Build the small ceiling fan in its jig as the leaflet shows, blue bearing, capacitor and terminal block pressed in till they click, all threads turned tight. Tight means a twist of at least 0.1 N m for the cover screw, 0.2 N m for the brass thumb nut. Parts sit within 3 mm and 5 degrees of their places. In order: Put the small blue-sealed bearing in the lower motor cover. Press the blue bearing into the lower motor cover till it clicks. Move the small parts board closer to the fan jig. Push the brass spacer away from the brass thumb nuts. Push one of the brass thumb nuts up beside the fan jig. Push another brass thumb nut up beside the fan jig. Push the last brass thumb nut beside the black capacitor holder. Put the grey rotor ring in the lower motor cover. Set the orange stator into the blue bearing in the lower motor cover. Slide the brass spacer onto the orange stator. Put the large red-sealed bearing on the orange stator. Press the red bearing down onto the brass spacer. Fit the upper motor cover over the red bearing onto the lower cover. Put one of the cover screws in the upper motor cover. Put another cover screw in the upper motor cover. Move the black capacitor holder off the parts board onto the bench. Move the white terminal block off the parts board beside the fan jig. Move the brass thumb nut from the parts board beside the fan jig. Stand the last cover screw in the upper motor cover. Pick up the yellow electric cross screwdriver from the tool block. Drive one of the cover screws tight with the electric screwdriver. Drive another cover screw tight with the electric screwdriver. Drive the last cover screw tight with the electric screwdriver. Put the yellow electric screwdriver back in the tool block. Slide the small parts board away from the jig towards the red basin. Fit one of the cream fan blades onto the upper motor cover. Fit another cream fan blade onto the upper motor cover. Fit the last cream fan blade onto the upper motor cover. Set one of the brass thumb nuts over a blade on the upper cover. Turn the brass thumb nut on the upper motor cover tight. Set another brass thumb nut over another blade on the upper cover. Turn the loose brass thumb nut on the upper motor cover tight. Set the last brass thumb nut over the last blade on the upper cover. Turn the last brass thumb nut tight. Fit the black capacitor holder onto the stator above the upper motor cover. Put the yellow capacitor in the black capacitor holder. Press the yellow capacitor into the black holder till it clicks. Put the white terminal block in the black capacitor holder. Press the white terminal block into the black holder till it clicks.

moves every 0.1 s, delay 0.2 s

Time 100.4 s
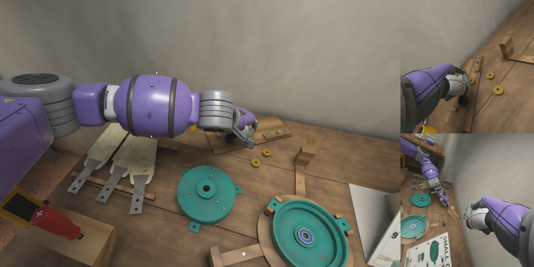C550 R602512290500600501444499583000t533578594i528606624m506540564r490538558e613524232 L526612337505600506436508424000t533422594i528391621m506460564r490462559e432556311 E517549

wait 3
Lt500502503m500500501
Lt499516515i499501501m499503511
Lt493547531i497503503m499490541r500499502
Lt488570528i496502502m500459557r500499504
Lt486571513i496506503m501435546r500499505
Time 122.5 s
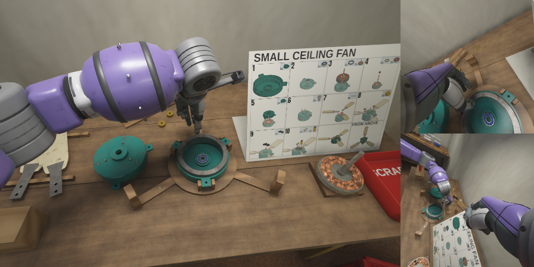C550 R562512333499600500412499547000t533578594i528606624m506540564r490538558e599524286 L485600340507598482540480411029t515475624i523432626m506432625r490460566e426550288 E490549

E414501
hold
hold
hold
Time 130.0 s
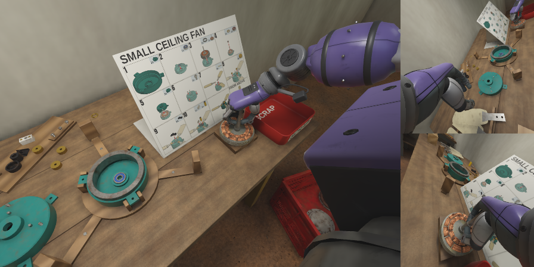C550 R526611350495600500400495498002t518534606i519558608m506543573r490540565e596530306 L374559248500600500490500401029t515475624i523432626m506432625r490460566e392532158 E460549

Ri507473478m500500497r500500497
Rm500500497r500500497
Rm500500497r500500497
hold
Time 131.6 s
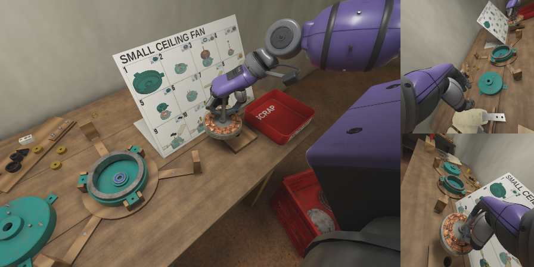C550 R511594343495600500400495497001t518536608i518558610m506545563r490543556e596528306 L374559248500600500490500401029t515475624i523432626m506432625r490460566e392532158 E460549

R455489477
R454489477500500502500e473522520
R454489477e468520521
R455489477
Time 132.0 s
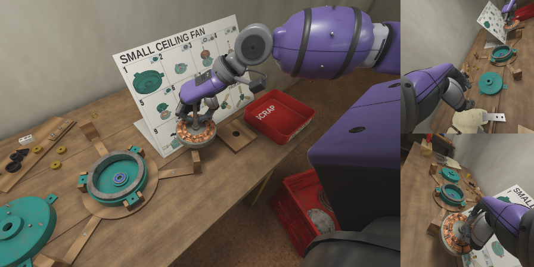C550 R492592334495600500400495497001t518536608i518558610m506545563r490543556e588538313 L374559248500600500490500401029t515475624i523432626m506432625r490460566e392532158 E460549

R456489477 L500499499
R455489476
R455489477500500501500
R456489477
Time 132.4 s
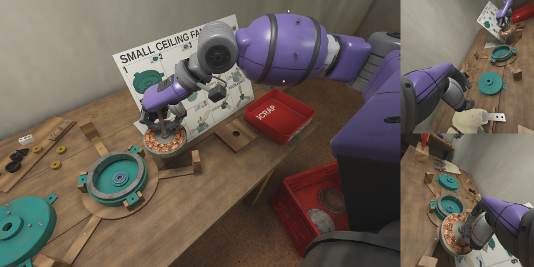C550 R473589325494600500400494497001t518536608i518558610m506545563r490543556e574547322 L374559248500600500490500401029t515475624i523432626m506432625r490460566e392532158 E460549

R456492477
R459497479500500501500
R468508484e468512501
R479517489e481512498
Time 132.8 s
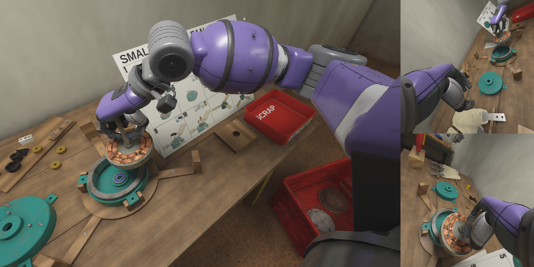C550 R454586316493600500400493497001t518536608i518558610m506545563r490543556e554555328 L374559248500600500490500401029t515475624i523432626m506432625r490460566e392532158 E460549

R491519495500500501500e494510497
R498515498e502507498
R501505500e503503499
Re501500500
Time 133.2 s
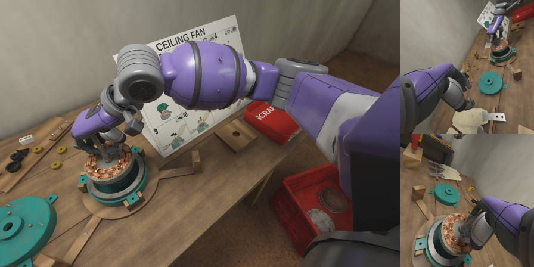C550 R444593312492600500400493498001t518536608i518558610m506545563r490543556e544560327 L374560248500600500490500401029t515475624i523432626m506432625r490460566e392532158 E460549

R500496499
hold
hold
hold
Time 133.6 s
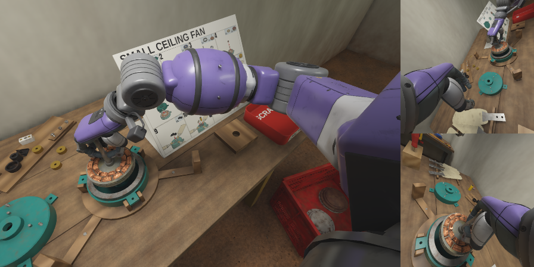C550 R444596312492600500400492498001t518536608i518558610m506545563r490543556e544561327 L374559248500600500490500401029t515475624i523432626m506432625r490460566e392532158 E460549

Rt504528476i508469472
hold
hold
R500503500499500499500
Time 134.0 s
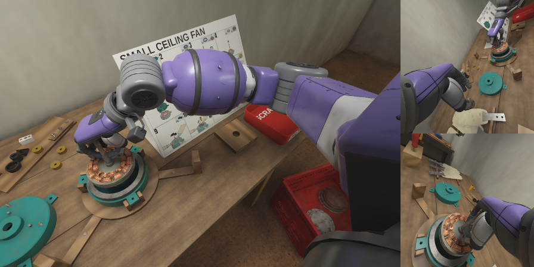C550 R444596311492600500400492497001t518536608i518558610m506545563r490543556e544561327 L374559248500600500490500401029t515475624i523432626m506432625r490460566e392532158 E460549

R500510500
R500513500
R500509500
R500506499500500500500
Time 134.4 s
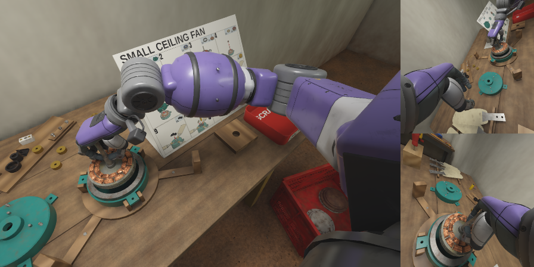C550 R444599311493600499400493497001t517536608i518558610m506545563r490543556e544562326 L374559248500600500490500401029t515475624i523432626m506432625r490460566e392532158 E460549

R501505499
R501504500
R500505500
R500503500
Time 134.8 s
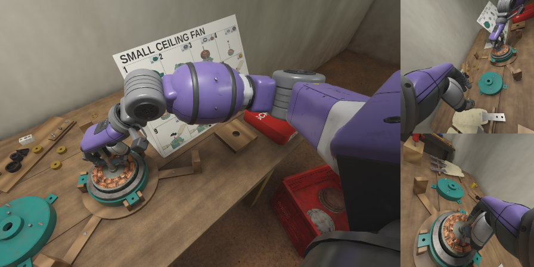C550 R444603311493600500400493497001t517536608i518558610m506545563r490543556e544564326 L374559248500600500490500401029t515475624i523432626m506432625r490460566e392532158 E460549

R500503499
hold
R500497500
hold
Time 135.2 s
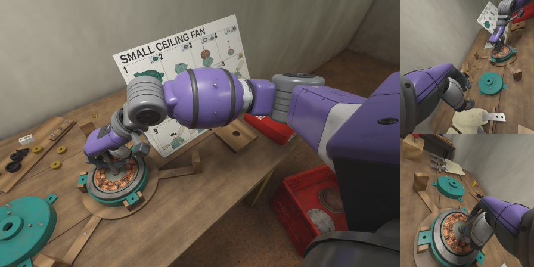C550 R444607311493600500400493498001t518536608i518558610m506545563r490543556e545566325 L374559248500600500490500401029t515475624i523432626m506432625r490460566e392532158 E460549

hold
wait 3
R500495499
hold
hold
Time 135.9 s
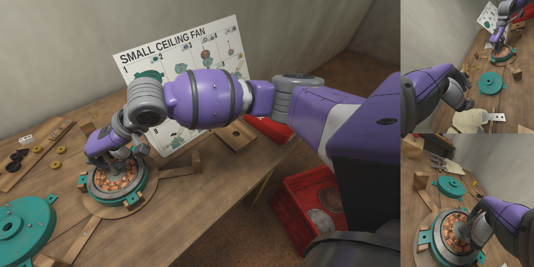C550 R444607312493600500400493497001t518536608i518558610m506545563r490543556e545566325 L374559248500600500490500401029t515475624i523432626m506432625r490460566e392532158 E460549

hold
R500499500t502516490i504481488
Rt501500500i500499500
Rt500499500i500501500
R501499500t500499500i500503500
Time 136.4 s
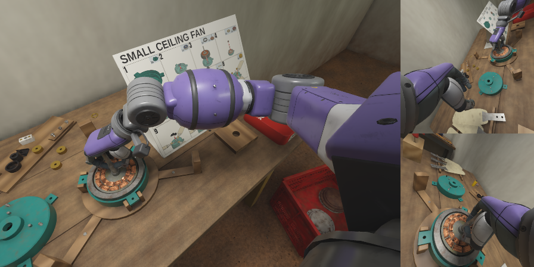C550 R443607312493600500400493497001t517535608i518558610m506545563r490543556e544566325 L374559248500600500490500401029t515475624i523432626m506432625r490460566e392532158 E460549

Rt500499499i500503499
Rt500498499i500503499
Rt500493500i499507499m500499504r500498504
Rt500492499i499508499m500500506r500497506
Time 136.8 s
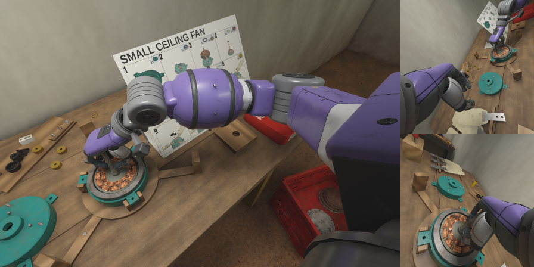C550 R443606312493600500400493497005t518533608i518561610m506545563r490543556e544566325 L374559248500600500490500401029t515475624i523432626m506432625r490460566e392532158 E460549

Ri499506499m500500506r500498507
Ri500502499m500500506r500499506
Rt499500499m500499505r500500504
Rr500500503
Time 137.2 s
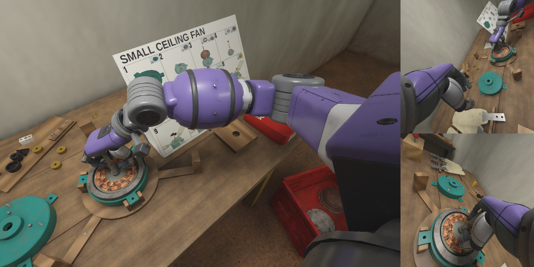C550 R444607312493600500400493497017t518525607i517569608m506544569r490541562e544566325 L374559248500600500490500401029t515475624i523432626m506432625r490460566e392532158 E460549

R500495500m500500502
R500486500
R500474500e497486506
R500464499
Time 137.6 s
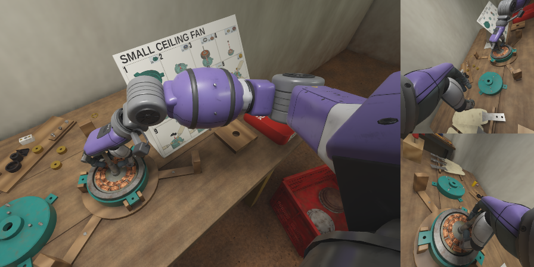C550 R444605312493600500400493497016t517525606i517569608m506543574r490540566e544566325 L374559248500600500490500401029t515475624i523432626m506432625r490460566e392532158 E460549

R500457500
R500454500
R500452500
R500453500
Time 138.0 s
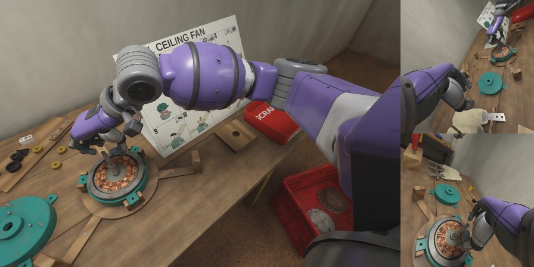C550 R444590312493600500400493498016t517525606i517569608m506543574r490540566e543560328 L374559248500600500490500401029t515475624i523432626m506432625r490460566e392532158 E460549

R500452500
R500454500
R500461500
R500472500e493482503
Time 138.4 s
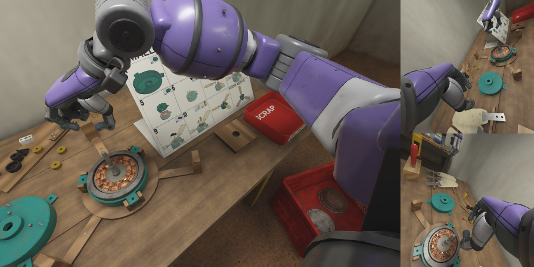C550 R444570312493600500400493497016t517525606i517569608m506543574r490540566e539551331 L374559248500600500490500401029t515475624i523432626m506432625r490460566e392532158 E460549

R500483500
hold
hold
hold
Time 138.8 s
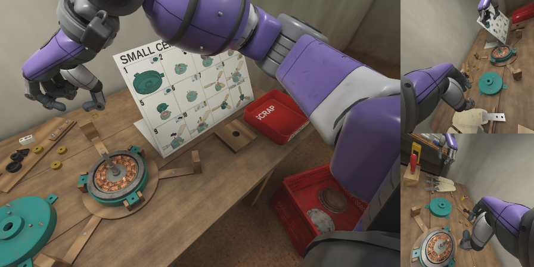C550 R444560312493600500400493498016t517525606i517569608m506543574r490540566e536544332 L374560248500600500490500401029t515475624i523432626m506432625r490460566e392532158 E460549

hold
hold
R499501500
hold
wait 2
